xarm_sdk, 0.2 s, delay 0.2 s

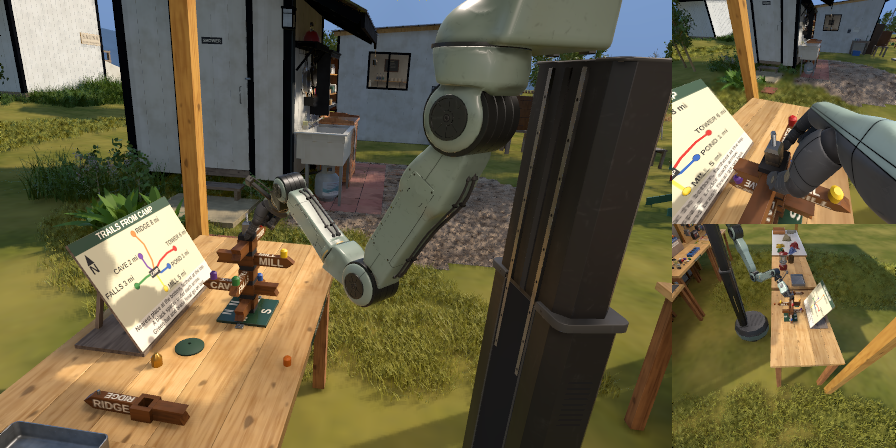R 495 -554 287, 55 -12 -83, -19 -98 2, 28, tips 21 23 149, 20 86 150, 8 53 77, -14 52 68. Base. Camera 341 668 740, -8 -94 -33, -100 7 5
arm.set_servo_cartesian([494.9, -554.2, 286.5, 178.9, -33.9, -10.1])
arm.set_gripper_position(205)
arm.move_thumb(20.6, 22.8, 148.8)
arm.move_index(19.6, 86.0, 149.9)
arm.move_middle(8.4, 53.4, 77.0)
arm.move_ring(-13.8, 51.8, 68.2)
base.move(0.0, 0.0, 0.0)

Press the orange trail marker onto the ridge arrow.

arm.set_servo_cartesian([455.4, -521.9, 287.2, 179.0, -29.5, 2.1])
arm.set_gripper_position(163)
arm.move_thumb(19.6, 27.3, 148.8)
arm.move_index(19.6, 84.7, 150.0)
arm.move_middle(7.4, 52.4, 90.1)
arm.move_ring(-13.8, 48.6, 79.4)
base.move(-0.2, 0.0, 0.0)
